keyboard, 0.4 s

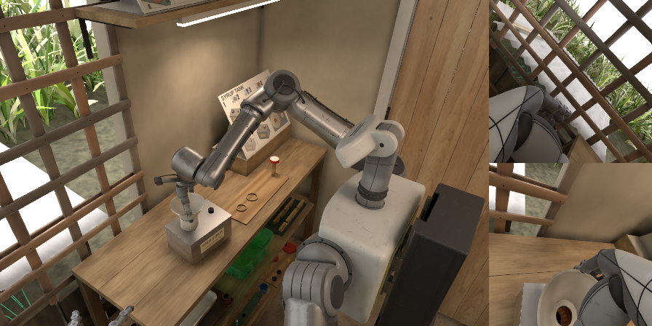R -182 743 841, 4 98 -17, -26 18 95, 104, tips 8 -18 130, 27 119 132, 6 104 136, -11 107 131. L -322 741 471, -8 21 97, 98 -16 12, 104, tips 9 10 133, 25 -112 135, 7 -113 135, -11 -113 131. Base. Camera 1728, 1 56 83, 100 -1 0

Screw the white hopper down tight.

R> thumb -1 -10 -7 index -1 3 -3 middle 0 14 -6 ring 0 11 -5
